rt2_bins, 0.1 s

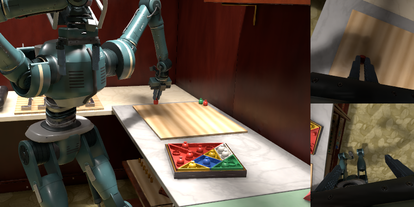R 356 -217 400, 0 0 -100, 0 -100 0, 110. L -15 562 101, -38 17 -91, 42 91 0, 11. Base. Camera 1242 -884 600, -63 73 -27, 75 66 3

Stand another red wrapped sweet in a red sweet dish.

0 128 128 128 128 128 128 0 153 120 128 128 128 105 254 128 128 128
